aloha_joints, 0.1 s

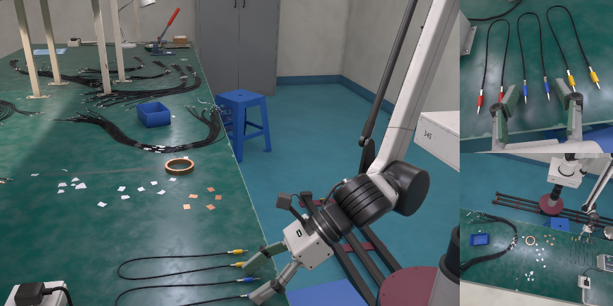R joints -29 59 161 -30 48 -139, 759 298 16, 77 -1 -64, -1 -100 0, 65. Torso joints 314. Base. Camera 884 848 534, -13 -90 -41, -99 14 0
[-0.507, 1.037, 2.817, -0.529, 0.842, -2.423, 0.52, 0.314, 0.000, 0.000, 0.000]

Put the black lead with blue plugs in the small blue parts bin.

[-0.507, 1.036, 2.817, -0.529, 0.842, -2.423, 0.20, 0.314, 0.000, 0.000, 0.000]
